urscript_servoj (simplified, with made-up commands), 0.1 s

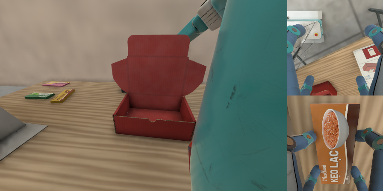R joints 54 84 -96 43 -50 62 63, 350 -759 834, 1 -1 -100, 24 97 0, 75, tips 0 -43 123, 44 0 123, 0 45 123, -43 0 123. L joints 110 71 -84 111 -64 90 106, 405 235 1128, 2 -1 -100, 71 71 0, 113, tips 0 63 123, 63 0 123, 0 -63 123, -64 0 123. Torso joints 446. Base. Head -57 27. Camera 126 -77 1069, 48 -75 -45, -84 -54 0
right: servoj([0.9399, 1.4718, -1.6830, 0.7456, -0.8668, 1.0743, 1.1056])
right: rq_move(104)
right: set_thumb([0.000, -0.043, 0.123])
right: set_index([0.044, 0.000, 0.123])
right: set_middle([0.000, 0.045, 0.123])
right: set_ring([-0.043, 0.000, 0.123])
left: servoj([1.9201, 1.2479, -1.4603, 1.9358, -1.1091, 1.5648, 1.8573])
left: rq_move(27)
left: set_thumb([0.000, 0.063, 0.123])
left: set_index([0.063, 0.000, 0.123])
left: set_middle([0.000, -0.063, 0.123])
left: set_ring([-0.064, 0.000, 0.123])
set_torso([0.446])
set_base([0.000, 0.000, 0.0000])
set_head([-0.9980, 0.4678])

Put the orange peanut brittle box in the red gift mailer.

right: servoj([0.9475, 1.4843, -1.6842, 0.7622, -0.8734, 1.0753, 1.1126])
right: rq_move(133)
right: set_thumb([0.000, -0.021, 0.117])
right: set_index([0.011, 0.000, 0.113])
right: set_middle([0.000, 0.011, 0.113])
right: set_ring([-0.010, 0.000, 0.112])
left: rq_move(26)
left: set_middle([0.000, -0.063, 0.124])
set_base([0.000, 0.000, -0.0001])
set_head([-0.9952, 0.4680])
